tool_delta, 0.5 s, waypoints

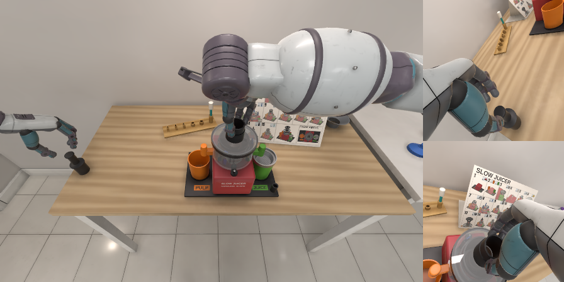R 74 370 400, -1 100 0, 60 1 80, 44, tips 16 25 152, 34 88 154, 10 90 154. L -525 487 406, 0 100 -1, -65 -1 -76, 40, tips 21 -28 153, 34 -89 155, 9 -89 154. Base. Head 0 48. Camera 642, 0 74 67, 100 0 0

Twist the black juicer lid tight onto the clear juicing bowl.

R498503501500498523484t512534492i498486497m499487496 L500499500500500500501t500500500i500500500m500500500 B500500500 E500500
